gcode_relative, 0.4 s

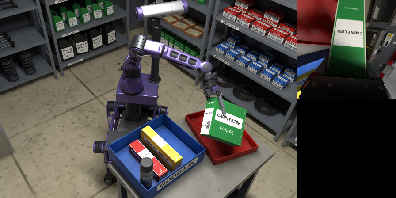R 380 510 264, 56 39 -73, 53 51 68, 70. Camera 1466 238 1306, -74 -6 -67, -11 99 2

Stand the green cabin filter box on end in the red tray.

G91 G1 X-63.9 Y46.8 Z-11.1 A-25.3 B-14.5 C26.4 S59.0
